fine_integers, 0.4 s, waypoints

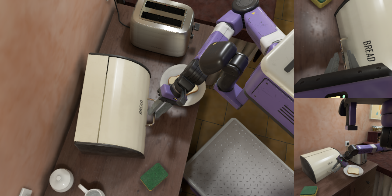R 591 299 51, 13 62 -77, 61 56 56, 28. Camera 328 632 1266, 25 -27 -93, -69 -73 3
59051,29866,5075,-10029,-26844,-10225,2845

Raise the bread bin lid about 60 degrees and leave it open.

59099,29910,5340,-10032,-26845,-10211,45
